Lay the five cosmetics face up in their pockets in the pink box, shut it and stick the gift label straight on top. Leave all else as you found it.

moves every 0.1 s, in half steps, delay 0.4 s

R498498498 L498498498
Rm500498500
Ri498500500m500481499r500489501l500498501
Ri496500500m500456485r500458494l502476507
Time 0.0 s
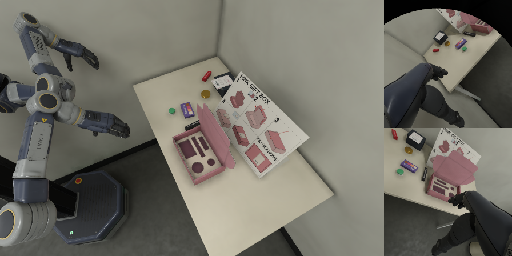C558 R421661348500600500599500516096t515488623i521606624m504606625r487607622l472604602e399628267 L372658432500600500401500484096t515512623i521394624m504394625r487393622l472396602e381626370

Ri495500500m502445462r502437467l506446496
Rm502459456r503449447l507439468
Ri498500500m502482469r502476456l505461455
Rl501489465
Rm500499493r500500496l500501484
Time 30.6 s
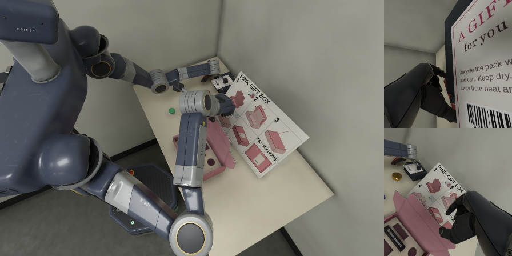C558 R521649358506600506569492571017t515525625i515569625m506544574r490541566l478539559e497624261 L521727491457586527447500415064t515507625i515400625m506456575r490460566l479461560e455674425

Lt500496500i500506500
hold
Lt500497500i500505500
Lt500496500i500505500
Li500506500
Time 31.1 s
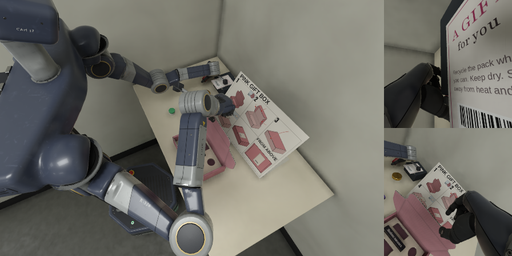C558 R521649358506600506569492571017t515525625i515569625m506544574r490541566l478539559e497624261 L521727491457586527446500416059t515504625i516404625m506456575r490460566l479461560e456674425

Lt500501500i500501500
Lt500496501i500505501m500500499l500500499
Lt500490501i500509501m500500497r500500497l500500497
Lt500487501i500512500l501500497
L496494498i500511500m500500497r500500497
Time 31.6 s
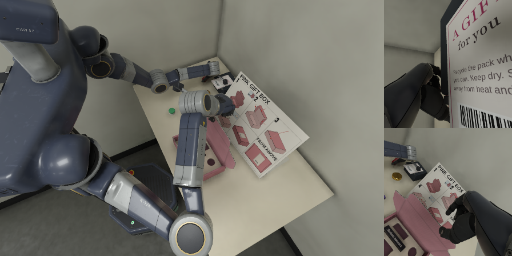C558 R521649358506600506569492571017t515525625i515569625m506544574r490541566l478539559e497624261 L521727491457586527447500415054t515502624i516409625m506456575r490460566l479461560e456674425

L498476500m500500497r500500497l501499497
L498456500m500500497
L498434498m500500497r499500497
L498424498m500500497r499500497l500500498
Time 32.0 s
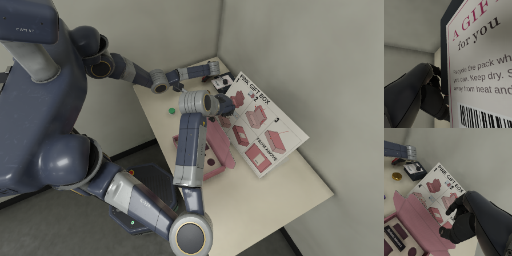C558 R521649358506600506569492571017t515525625i515569625m506544574r490541566l478539559e497624261 L521727491457586527446500416052t515500625i515410626m506456572r491460563l479461557e455674425

L498448498
Lm500500497r500499497l500500498
hold
Lm500500497l500499498
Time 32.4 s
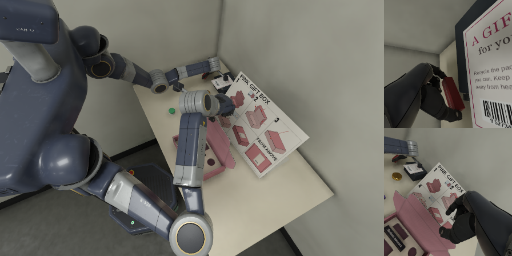C558 R521649358506600506569492571017t515525625i515569625m506544574r490541566l478539559e497624261 L521716491458586527446500416052t515500625i515410625m506456568r490460560l479460555e455674426

L498494494500502500500
L492472462500514500500m500499498r500499499l500499499
L485448427500530500500
L480438413500536500500
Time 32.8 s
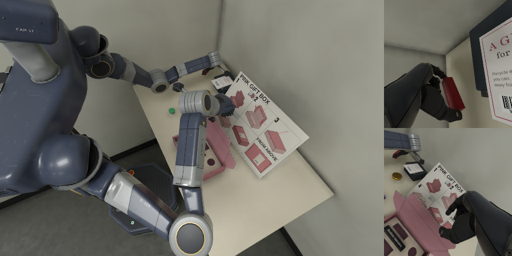C558 R521649358506600506569492571017t515525625i515569625m506544574r490541566l478539559e497624261 L521712491457586527447500416052t515500625i515410625m506456565r490459557l479460552e456674426

L478438411500536500500t499489501r499498499l500499500
L480440413500536500500
L482442415500536500500
L480444415500538502500
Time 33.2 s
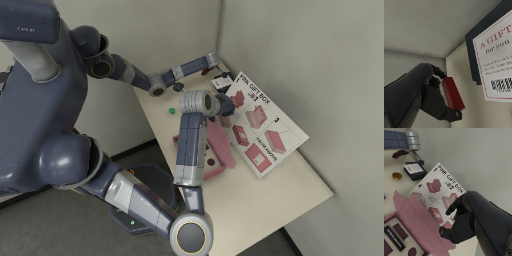C558 R521649358506600506569492571017t515525625i515569625m506544574r490541566l478539559e497624261 L520705481462586533434500425052t515500625i515410625m506455563r490458556l478459551e448681421

L474446413500538504500
L468452411500536504500
L464460411502536504500
L456468412502536506500e479516489
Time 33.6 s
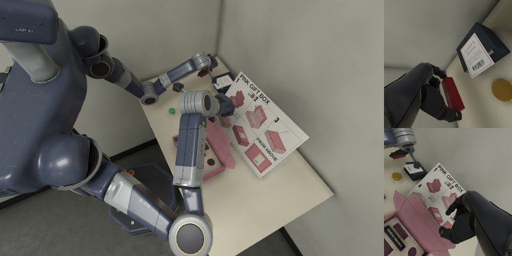C558 R521649358506600506569492571017t515525625i515569625m506544574r490541566l478539559e497624261 L516692462474586543416501446053t514500625i515410625m506455563r489457556l478458551e441687415

L450476410502536508500
L444486410502536508500
L438494411502534510500
L432504411505532512500
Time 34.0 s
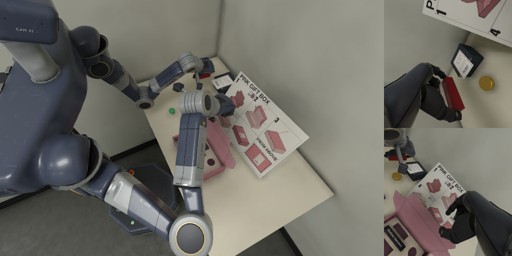C558 R521649358506600506569492571017t515525625i515569625m506544574r490541566l478539559e497625261 L510682443485585550404500472053t514500625i515410625m506455563r489457556l478458551e436690412

L430512413505532512500
L436518415504534510500
L448522418504536510500
L465524423502536508500
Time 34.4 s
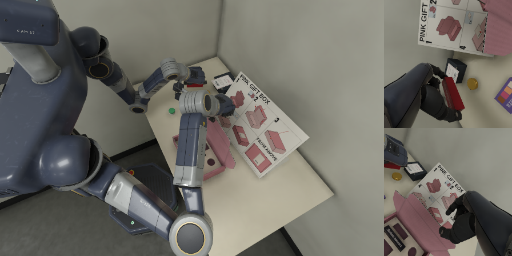C558 R521649358506600506569492571017t515525625i515569625m506544574r490541566l478539559e497625261 L498679423494583555400494499053t514500625i515410625m506455563r489457556l478458551e427693407

L481524429500536504500
L497524434498536502500
L509526438496536500500t501489501
L524528443494536498500
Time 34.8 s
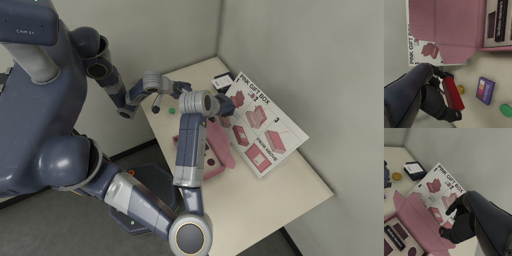C558 R521649358506600506569492571017t515525625i515569625m506544574r490541566l478539559e497625261 L486683404504581559404487525053t514500625i515410625m506455563r489457556l478458551e414695402

L534528448494536498500
L542526452492536496500
L548526456490536494500
L552528458490536494500
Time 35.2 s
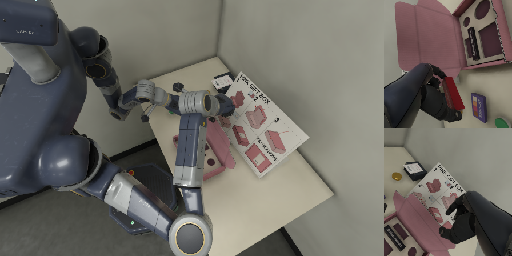C558 R521649358506600506569492571017t515525625i515569625m506544574r491541566l478539559e497625261 L487689389519582554415486551053t514500625i515410625m506455563r489457556l478458551e408695401

L556528458492536494500
L556532460492534494500
L550538464492532494500
L535548474494524496500
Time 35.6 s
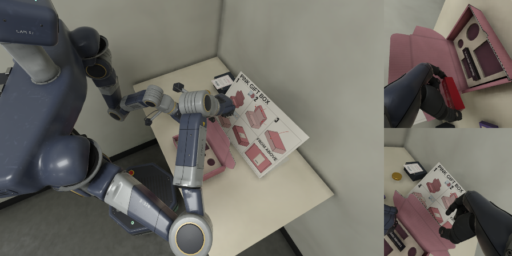C558 R521649358506600506569492571017t515525625i515569625m506544574r490541566l478539559e497625261 L498696378535584542432491573053t515500625i515410625m506455563r489457556l478458551e409695401

L519554487496514498500
L508558496
L500552500498502498500
L498530500
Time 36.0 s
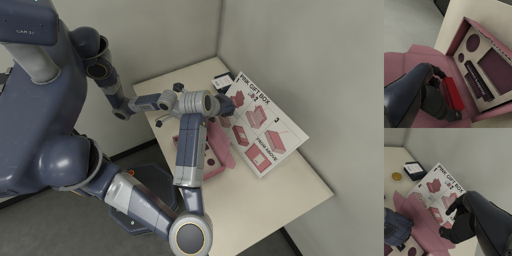C558 R521649358506600506569492571017t515525625i515569625m506544574r490541566l478539559e497625261 L510704368546584528452497588053t515500625i515410625m506455563r489457556l478458551e413695402

L498508502
L498500502
hold
hold
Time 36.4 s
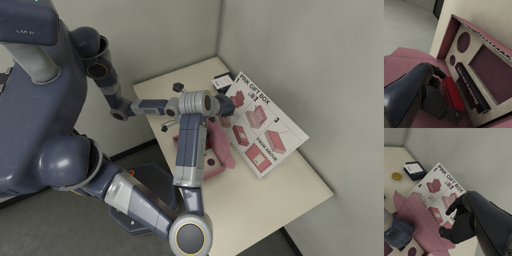C558 R521649358506600506569492571017t515525625i515569625m506544574r490541566l478539559e497625261 L512716367547585524456499590053t515500625i515410625m506455563r489457556l478458551e409695400

hold
hold
L498498502
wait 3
L494508502498500500500
L490516502494502500500
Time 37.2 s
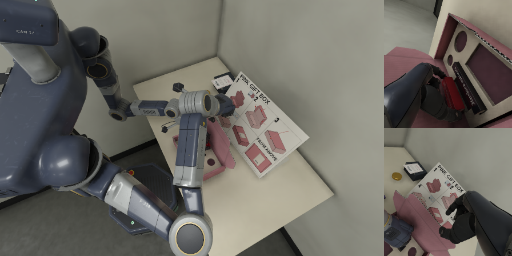C558 R521649358506600506569492571017t515525625i515569625m506544574r490541566l478539559e497625261 L512716367548584524456499590053t515500625i515410625m506455563r489457556l478458551e409695400

L492516502
L496512502
L498510500
L498508500t500492501i500509501
L498504500t500497500i500503500
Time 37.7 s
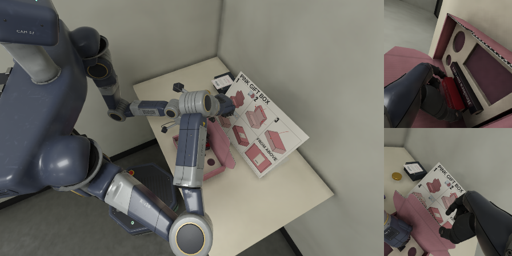C558 R521649358506600506569492571017t515525625i515569625m506544574r491541566l478539559e497625261 L511718368548585521457501590053t515500625i515410625m506455563r489457556l478458551e406695399

Lt500501500i500499500
L498500500t500502500i500498500
Lt500503500i500497500
Lt501503500i500497500
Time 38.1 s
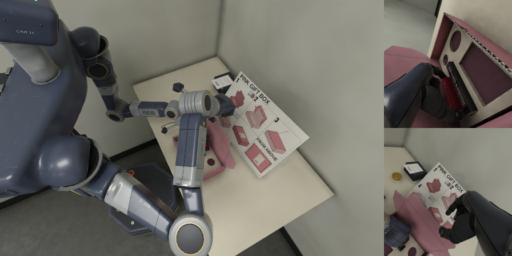C558 R521649358506600506569492571017t515525625i515569625m506544574r490541566l478539559e497625261 L511721368548585521457502590053t514501625i515410626m506455563r489457556l478458551e406695399

hold
Li500497500m500500501r500501501l500500501
Li500498500
hold
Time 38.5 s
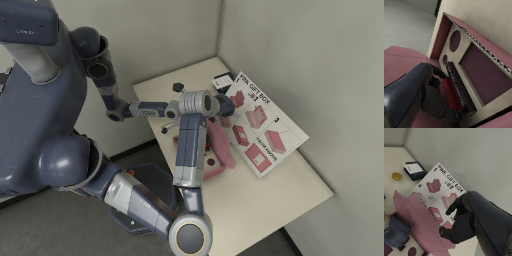C558 R521649358506600506569492571017t515525625i515569625m506544574r490541566l478539559e497625261 L511721368548585521457501590057t514503625i515407625m506455563r489457556l478458551e406695399

hold
L498480500
L496458502t500496500i500504500m500501511r501502509l501503508
L492440504i500505500
L485434513500500502500t500496500l501502506
L461442534t500496500
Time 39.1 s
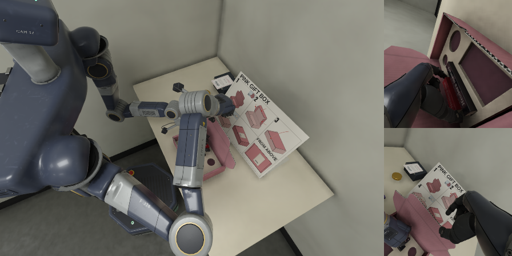C558 R521649358506600506569492571017t515525625i515569625m506544574r490541566l478539559e497625261 L511719368548585521457501590061t515505625i515403625m506455564r490458557l477458552e406695399

L440456553t500499500i500502500
L433466563t500495501i500507501m500500498r500500499l500500499
L435472571t500499500i500502500m500501500r499500500l501500500
L445482580500500502500t500495500i500504500m500500499r500500499l500500499
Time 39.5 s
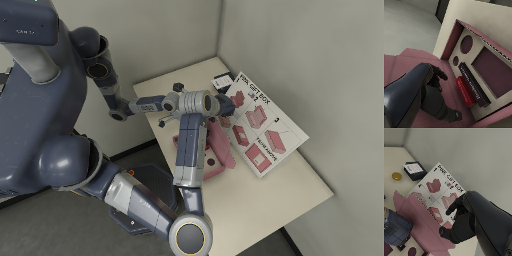C558 R521649358506600506569492571017t515525625i515569625m506544574r490541566l478539559e497625261 L507706371547585521457501590052t515500625i515408625m506456574r491460565l478461559e407695399

L460490590498500504500t500492500i501507500m500500497r500500497l500500497
L474496595498500506500t500502500i500497500m500500501r500500501l500500501
L486500599498500508500t500504500i500494500
L496506602498500508500t500505499r500500502l500500502
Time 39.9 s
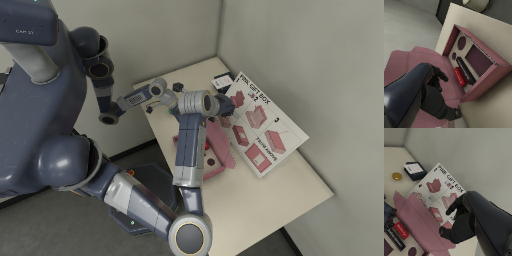C558 R520649358506600506569491571017t515525625i515569625m506544574r490541566l478539559e497625261 L493700387547586521457502590047t515497625i515413626m506457574r490460565l479461559e396694393

L504508602496498508500r500500501
L508510600496498508500
L510510600498500508500
L510510600498500508500
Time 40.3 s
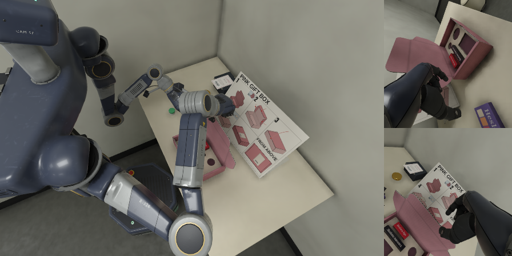C558 R521649358506600506569492571017t515525625i515569625m506544574r490541566l478539559e497625261 L490700408543588519458501591049t515497625i515410626m506457574r490460566l479461560e404695394

L508510592496498508500e547490558
L504506554e524494539
L499500516
L498498498502500500500
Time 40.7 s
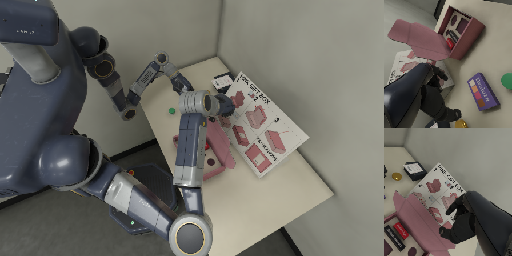C558 R521649358506600506569492571017t515525625i515569625m506544574r490541566l478539559e497625261 L492702431538591517457501590050t515498624i515409626m506457575r490460566l478461560e418695405

hold
hold
hold
hold
